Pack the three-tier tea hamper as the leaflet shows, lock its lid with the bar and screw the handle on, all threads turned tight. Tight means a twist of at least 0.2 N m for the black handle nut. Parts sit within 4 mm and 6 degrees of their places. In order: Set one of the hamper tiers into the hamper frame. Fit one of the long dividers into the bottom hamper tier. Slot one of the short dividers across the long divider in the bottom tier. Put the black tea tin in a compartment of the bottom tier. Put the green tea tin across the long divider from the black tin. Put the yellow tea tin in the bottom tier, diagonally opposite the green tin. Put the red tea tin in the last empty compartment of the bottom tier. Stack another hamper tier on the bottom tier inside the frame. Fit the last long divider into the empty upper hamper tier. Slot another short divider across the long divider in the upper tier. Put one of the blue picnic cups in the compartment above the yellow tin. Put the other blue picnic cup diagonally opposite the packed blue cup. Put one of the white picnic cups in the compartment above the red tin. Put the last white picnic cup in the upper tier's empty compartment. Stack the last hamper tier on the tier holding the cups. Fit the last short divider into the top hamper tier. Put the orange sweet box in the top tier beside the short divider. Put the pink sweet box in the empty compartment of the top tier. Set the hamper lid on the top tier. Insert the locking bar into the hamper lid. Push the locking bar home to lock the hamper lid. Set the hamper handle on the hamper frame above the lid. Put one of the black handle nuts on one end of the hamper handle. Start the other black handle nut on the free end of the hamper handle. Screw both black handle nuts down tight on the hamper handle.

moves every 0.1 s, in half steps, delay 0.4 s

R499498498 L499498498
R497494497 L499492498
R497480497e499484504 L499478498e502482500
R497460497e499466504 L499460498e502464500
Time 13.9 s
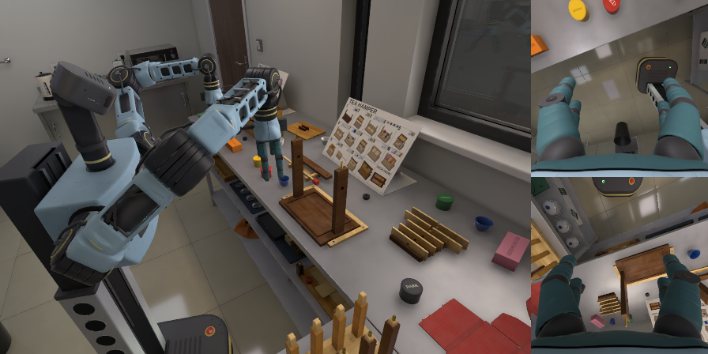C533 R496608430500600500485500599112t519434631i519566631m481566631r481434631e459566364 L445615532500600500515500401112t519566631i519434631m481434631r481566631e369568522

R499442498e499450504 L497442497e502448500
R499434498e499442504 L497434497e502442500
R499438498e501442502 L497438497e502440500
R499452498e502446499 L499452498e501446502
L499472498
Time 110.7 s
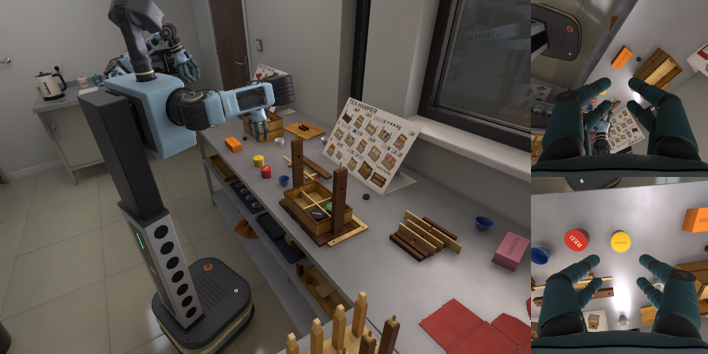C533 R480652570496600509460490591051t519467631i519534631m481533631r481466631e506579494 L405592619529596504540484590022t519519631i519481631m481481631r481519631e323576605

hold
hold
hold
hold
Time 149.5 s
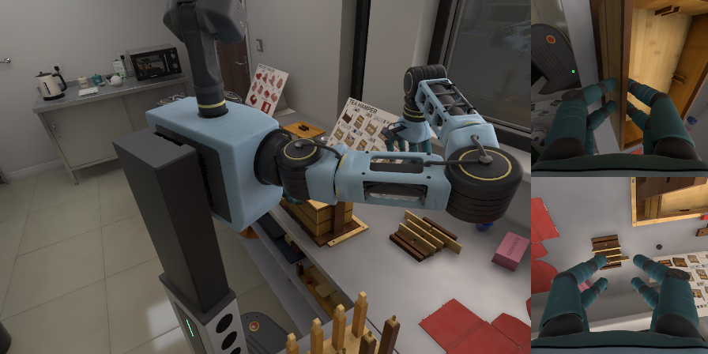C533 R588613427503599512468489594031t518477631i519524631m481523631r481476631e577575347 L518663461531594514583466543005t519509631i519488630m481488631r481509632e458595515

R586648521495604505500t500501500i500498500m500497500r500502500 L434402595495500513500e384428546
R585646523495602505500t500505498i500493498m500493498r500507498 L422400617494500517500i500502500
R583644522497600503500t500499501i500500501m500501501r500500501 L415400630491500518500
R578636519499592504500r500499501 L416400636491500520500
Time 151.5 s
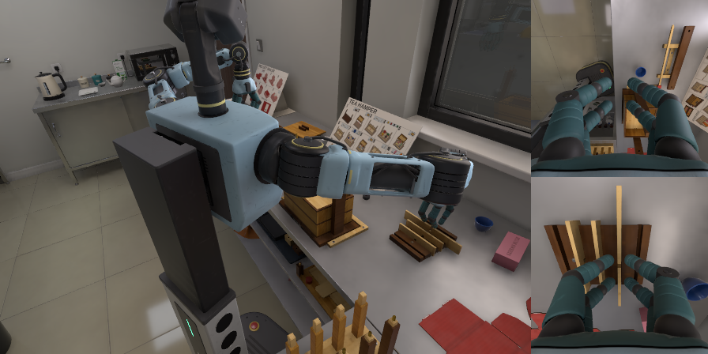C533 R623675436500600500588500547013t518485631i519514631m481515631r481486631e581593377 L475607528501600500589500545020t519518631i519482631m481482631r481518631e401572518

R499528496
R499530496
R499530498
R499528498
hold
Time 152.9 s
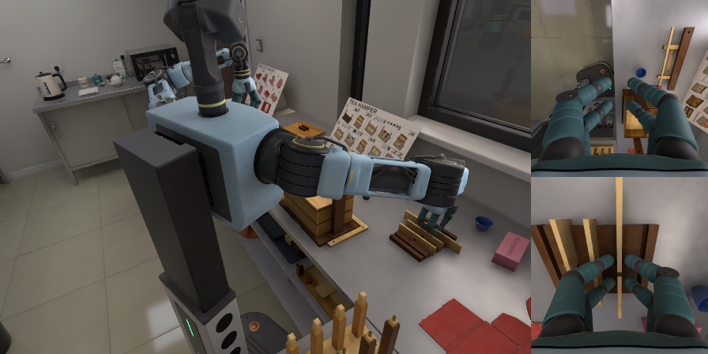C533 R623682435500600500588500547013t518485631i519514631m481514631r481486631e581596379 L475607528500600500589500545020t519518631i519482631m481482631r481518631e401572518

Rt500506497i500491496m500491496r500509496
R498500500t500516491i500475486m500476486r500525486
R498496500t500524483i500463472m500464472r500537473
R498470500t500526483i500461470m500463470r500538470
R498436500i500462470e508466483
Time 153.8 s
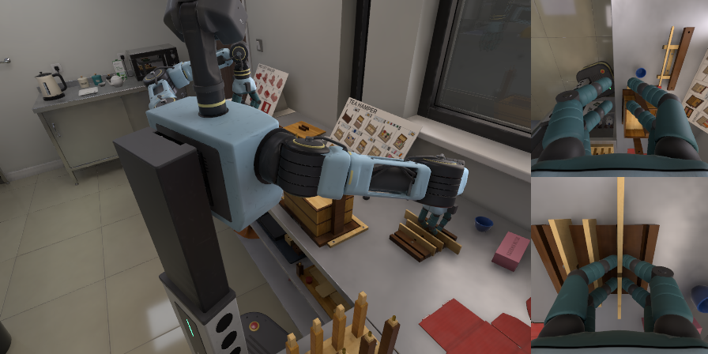C533 R623682435500600500588500547000t518493630i519508631m481508631r481492631e581596379 L475607528500600500589500545020t519518631i519482631m481482631r481518631e401572518

R424354527494494507500
R386392545493490511500e503460505
R352436557491488512500
R334466565490486514500
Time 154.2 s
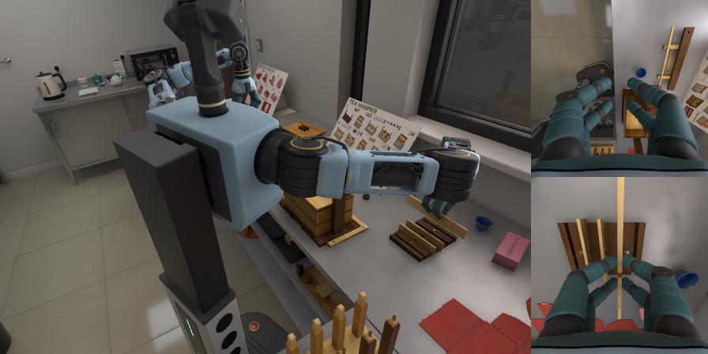C533 R623663436500600500588500547000t518493630i519508631m481508631r481492630e582587373 L475607528500600500589500545020t519518631i519482631m481482631r481518631e401572518

R323488566490486516500
R321496568490484516500e497500571
R319500569489484518500e492502583
R319500569490484516500e487500596
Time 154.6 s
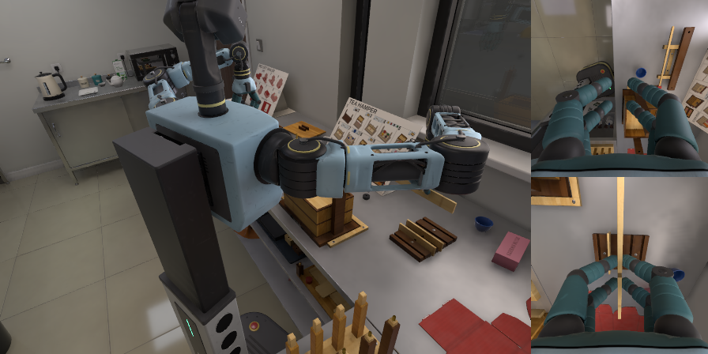C533 R609644441497600498586504551000t518493630i519508631m481508631r481492630e583580372 L475607528500600500589500545020t519518631i519482631m481482631r481518631e401572518

R319500569490484516500
R319500569490484516500
R321506568488484516500
R328514565490486514500
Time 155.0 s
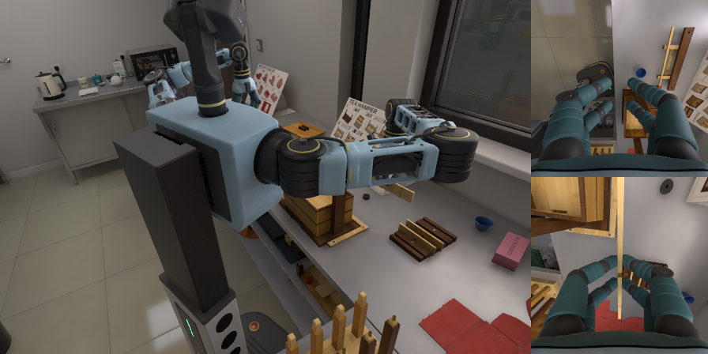C533 R582642452490599492581513557000t518493630i519508631m481508631r481492630e582580381 L475607528500600500589500545020t519518631i519482631m481482631r481518631e401572518

R360530552491490512500
R398542537496492509500
R442538519
hold
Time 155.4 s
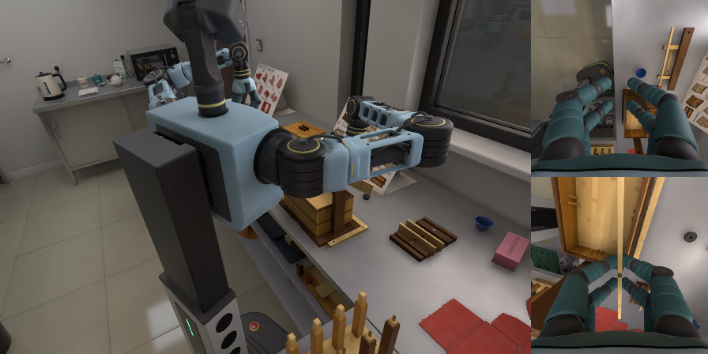C533 R555643464483597485575523563000t518493630i519508631m481508631r481492630e579581397 L475607528500600500589500545020t519518631i519482631m481482631r481518631e401572518

R490510500t500524485m500463470
hold
hold
hold
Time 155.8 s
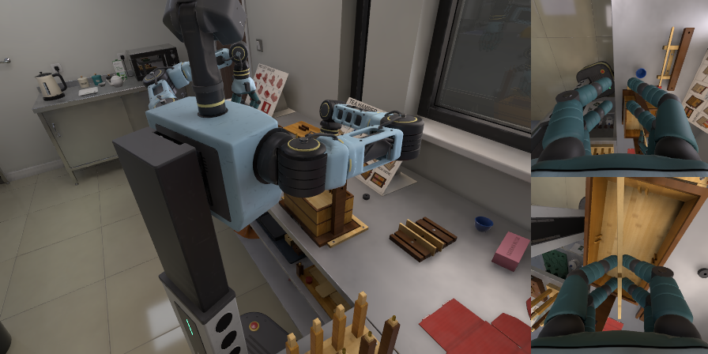C533 R536648471479596480570529565000t518493630i519508631m481508631r481492630e572586410 L474607528500600500589500545020t519518631i519482631m481482631r481518631e401572518

R499510498e497500505
R499520496e497504505
R501524494500512500500e500508498
R501522494500528500500e508506485
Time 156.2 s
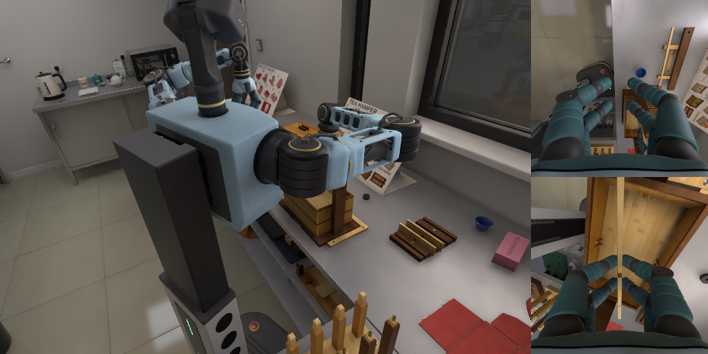C533 R535649471479596480570529566000t518493630i519508631m481508631r481492630e572587410 L475607528500600500589500545020t519518631i519482631m481482631r481518631e401572518

R504518493500542500500
R503516495502546500500
R503518495502536500500
R501520496
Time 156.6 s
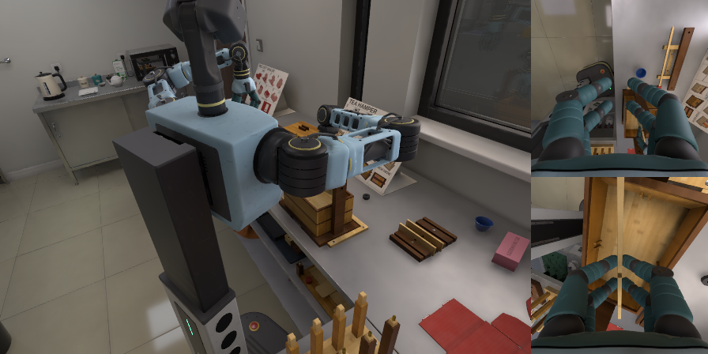C533 R535651471479596480570529565000t518493630i519508631m481508631r481492630e572587411 L474607528500600500589500545020t519518631i519482631m481482631r481518631e401572518

R499520496
R497518497t500523486i500462470
hold
R499506498
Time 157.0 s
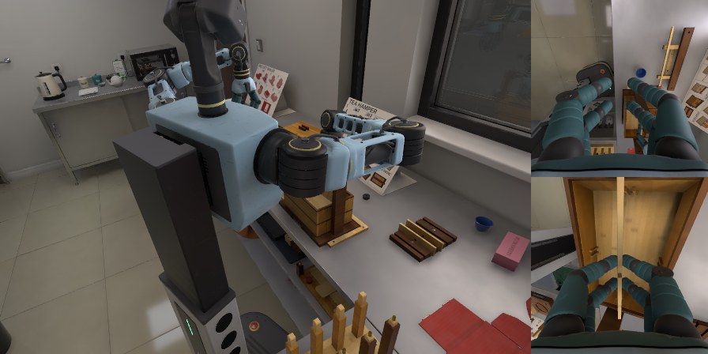C533 R536654471475596485583529548000t518493630i519508631m481508631r481492630e574588407 L475607528500600500589500545020t519518631i519482631m481482631r481518631e401572518

hold
hold
hold
hold
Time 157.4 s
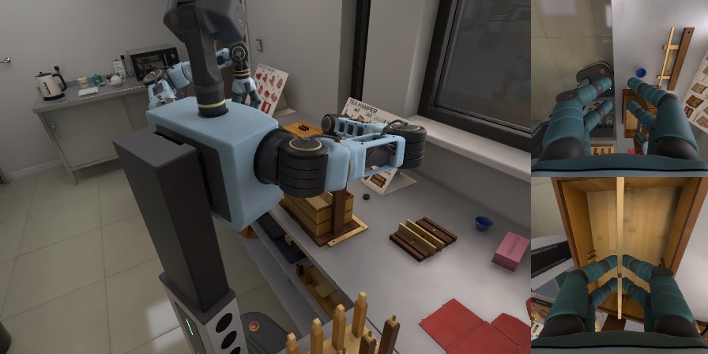C533 R535657471474596487584529545000t518493630i519508631m481508631r481492630e574590407 L475607528500600500589500545020t519518631i519482631m481482631r481518631e401572518

hold
R502500499
hold
R504502501501500496500
R502502499504500491500
R497502497511500480500
R489502493515502471500
R489502493514500475500
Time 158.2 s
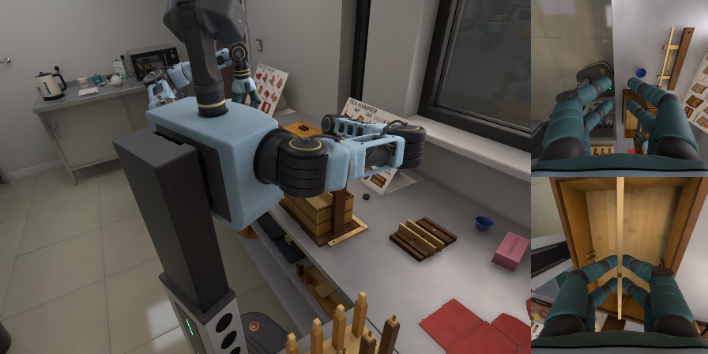C533 R536658471474596486584529545000t518493630i519508631m481508631r481492630e574590407 L475607528500600500589500545020t519518631i519482631m481482631r481518631e401572518

R493500494510500484500
hold
R499500498
hold
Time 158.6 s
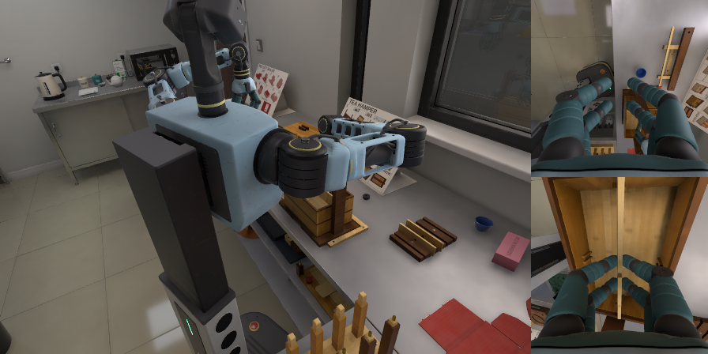C533 R536658471482598490586520546000t518493630i519508631m481507631r481492630e574588407 L475607528500600500589500545020t519518631i519482631m481482631r481518631e401572518

hold
R493504494507500487500
R489510493511500478500
R489518493512500476500
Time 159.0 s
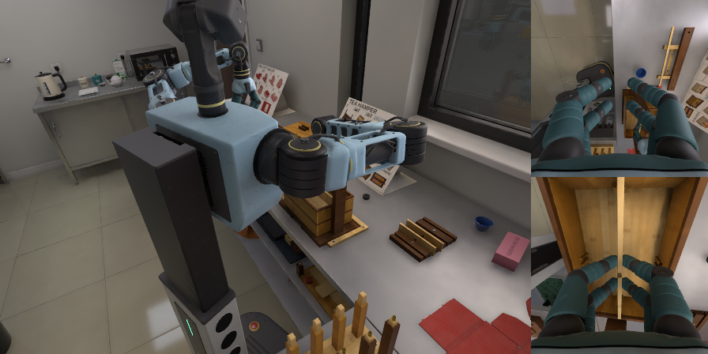C533 R535658470489599494588512547000t518493630i519508631m481507631r481492630e574587407 L475607528500600500589500545020t519518631i519482631m481482631r481518631e401572518

R491524494
R495528495
R499528498
R499520498
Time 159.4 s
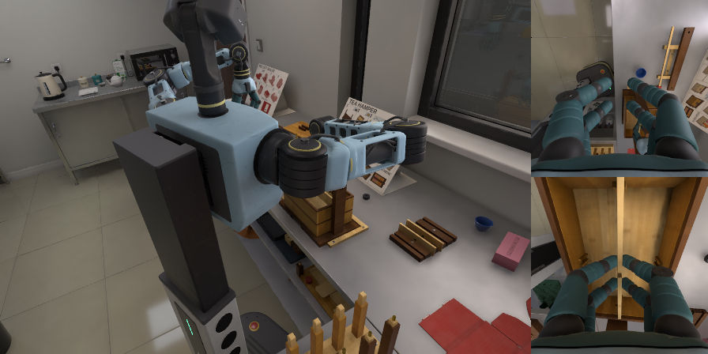C533 R535659470494600496588507547000t518493630i519508631m481508631r481492630e574587407 L475607528500600500589500545020t519518631i519482631m481482631r481518631e401572518

Rt500522487i500462469m500463469
hold
hold
hold
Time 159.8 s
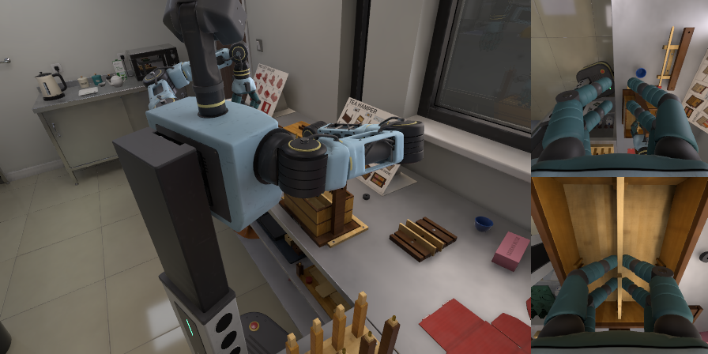C533 R534663470501600500588500547000t518493630i519508631m481508631r481492630e574588408 L475607528500600500589500545020t519518631i519482631m481482631r481518631e401572518

Rt500512494i500478487m500478487r500521488
R499500498t500501500i500501500m500501500r500501500
Rt500498500i500502500m500502500r500498500
R500494498t500496500i500504500m500504500r500496500
R502470499t500491500i500507500m500508500r500491500e502480500
R511440497t500490501i500508500m500509500r500491500
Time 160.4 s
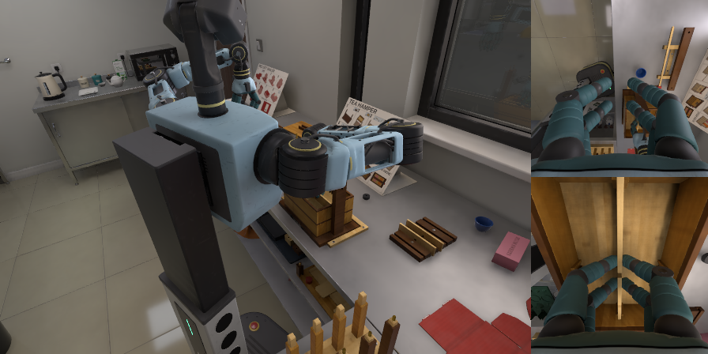C533 R534664470501600500588500547000t518492630i519508631m481508631r481492631e573588408 L475607528500600500589500545020t519518631i519482631m481482631r481518631e401572518

R546424488t500494501i500506500m500506500r500494500
R587428480i500503500
R632448472
R660470467
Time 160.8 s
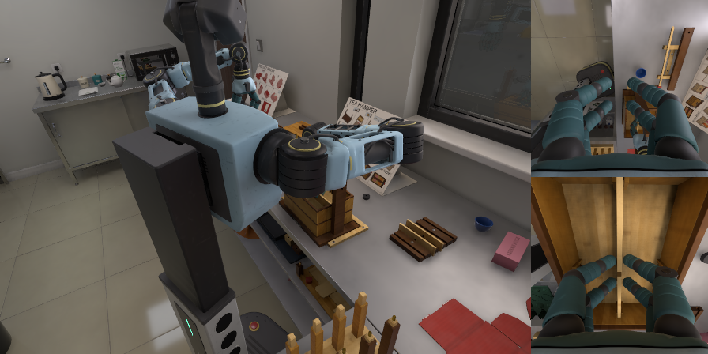C533 R534662470501600500588500547011t518486630i519514631m481514631r481486631e574588408 L475607528500600500589500545020t519518631i519482631m481482631r481518631e401572518

R678486461e529488414
R682494453e524490419
R677498440
R669498422
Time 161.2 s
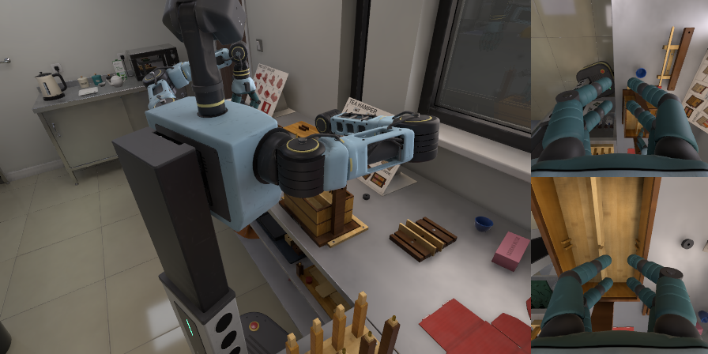C533 R550651467500600500588500547020t518482631i519518631m481518631r481482631e579582397 L474607528500600500589500545020t519518631i519482631m481482631r481518631e401572518

R654498397
R643500376
R628512362e498500388
R616532361e491506399
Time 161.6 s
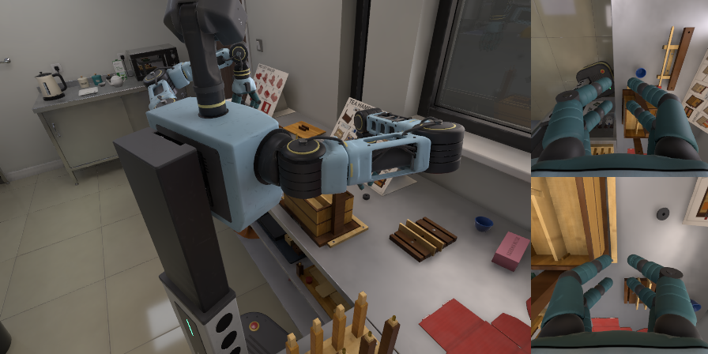C533 R574651460500600500588500547020t518482631i519518631m481518631r481482631e582581387 L475607528500600500589500545020t519518631i519482631m481482631r481518631e401572518

R592572382e492516432
R567610411e494530466
R538626443e497536495
R517618471
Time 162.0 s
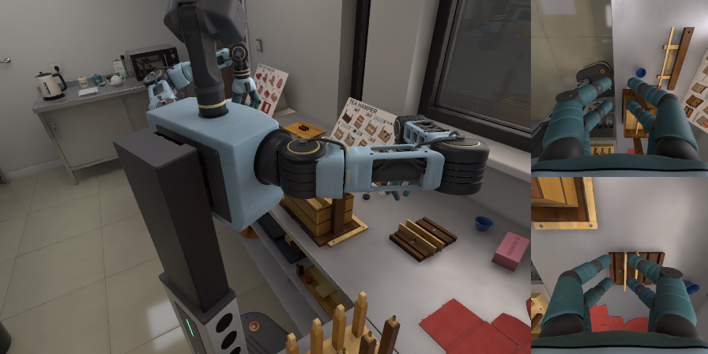C533 R597652442500600500588500547020t518482631i519518631m481518631r481482631e583581370 L475607528500600500589500545020t519518631i519482631m481482631r481518631e401572518

R505580489
R499546496
hold
hold
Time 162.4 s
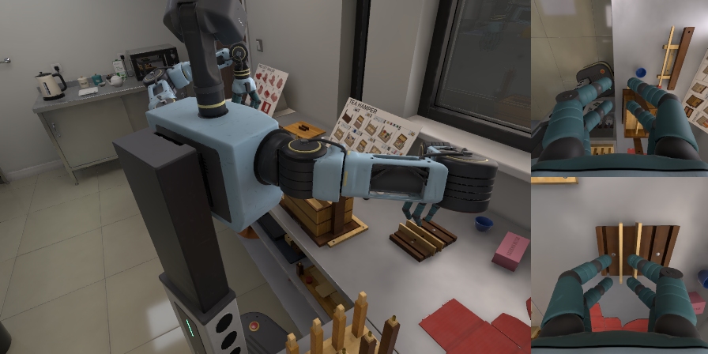C533 R607667428500600500588500547020t518482631i519518631m481518631r481482631e581584361 L475607528500600500589500545020t519518631i519482631m481482631r481518631e401572518

hold
hold
R500508500t500503500i500496500m500496500r500503500
R500518500t500506498i500490497m500491497r500509497
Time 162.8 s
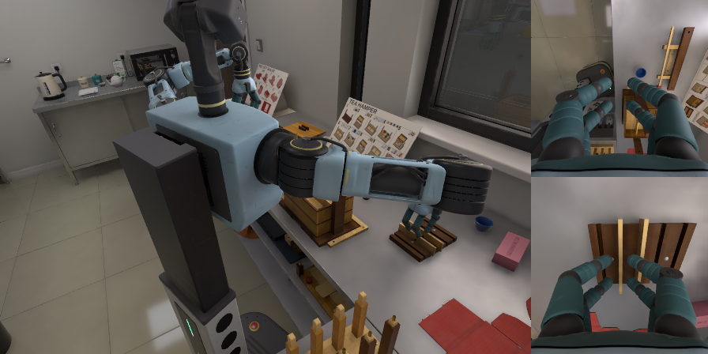C533 R608675427500600499588500547020t518482631i519518631m481518631r481482631e581588363 L475607528500600500589500545020t519518631i519482631m481482631r481518631e401572518

R500526498t500503500i500497500m500497500r500503500
R500530498t500507497i500489496m500489496r500511496
R500528498t500498501i500502501m500502501r500498501
R500528498t500499501
Rt500497502i500505502m500505502r500495502
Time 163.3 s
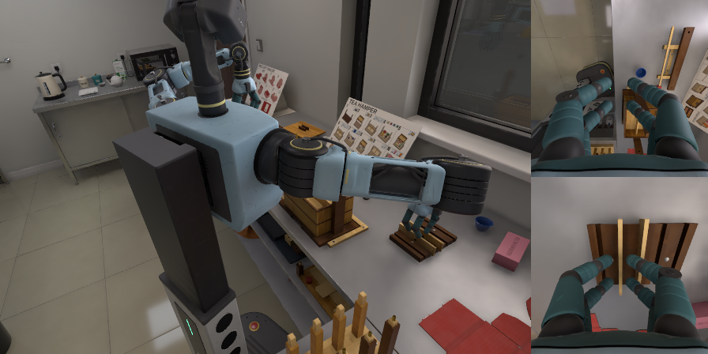C533 R608677427501600499588500547011t518486630i519513630m481514630r481486630e581589364 L475607528500600500589500545020t519518631i519482631m481482631r481518631e401572518

R498510500
Rr500499501
hold
hold
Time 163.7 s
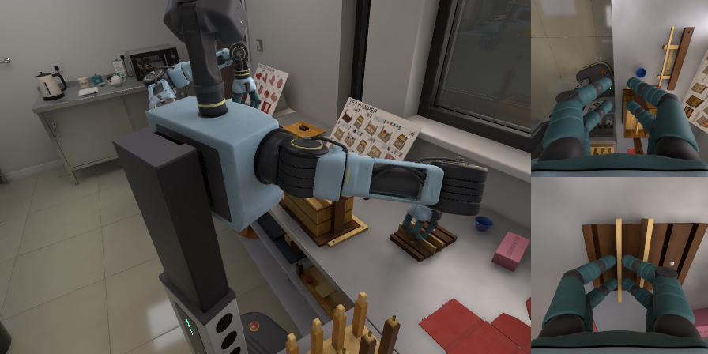C533 R608681427500600499588500547009t518487630i519511630m481512630r481488630e581590365 L475607528500600500589500545020t519518631i519482631m481482631r481518631e401572518

Rt500505500i500496500m500496500r500505500
R498500500
Rt500505500i500496500m500496500r500505500
Rt500506500i500496500m500496500r500505500
R499500498t500504500i500496500m500496500r500505500
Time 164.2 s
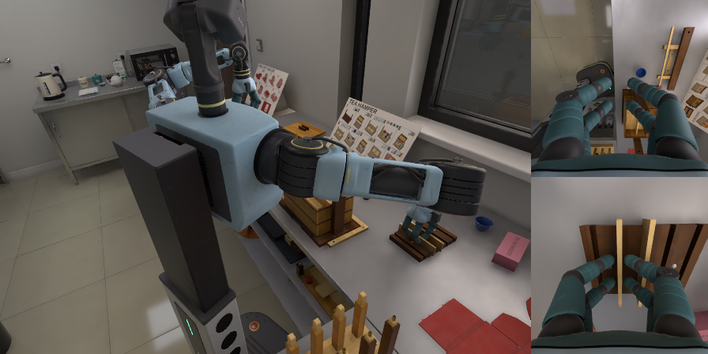C533 R608682427501600500588500547012t518486631i519514631m481514631r481486631e581591366 L475607528500600500589500545020t519518631i519482631m481482631r481518631e401572518

Rt500502499i500499499m500499499r500502499
Rt500511494i500483492m500483492r500516492
R500496498t500521487i500469480m500469480r500530480
R500472500t500527482i500461470m500461470r500538470
